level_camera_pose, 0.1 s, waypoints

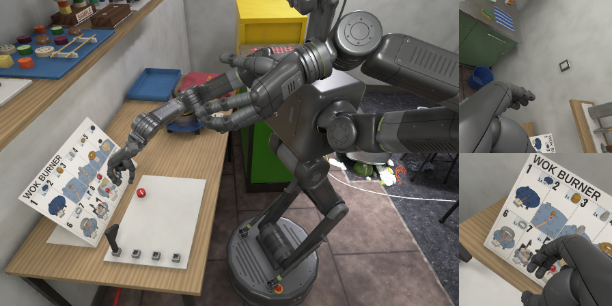R -376 717 639, 2 97 -25, -100 0 -6, 25, tips 15 27 124, 24 67 125, 6 66 125, -10 40 66, -21 39 59. L -25 218 403, -92 16 37, 29 -37 88, 96, tips 15 12 123, 21 -106 124, 4 -106 125, -13 -107 122, -28 -104 102. Base. Camera 901, -1 68 74, 100 1 0
R406679410502597475400500494025t500500500i500500500m500500500r500500500l500500500 L494554351408516537529463588096t500500500i500500500m500500500r500500500l500500500 B500500500

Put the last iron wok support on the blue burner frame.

R401682375497593463400500508025t500499500i501500500 L494554350408516537529463588096 B499500500
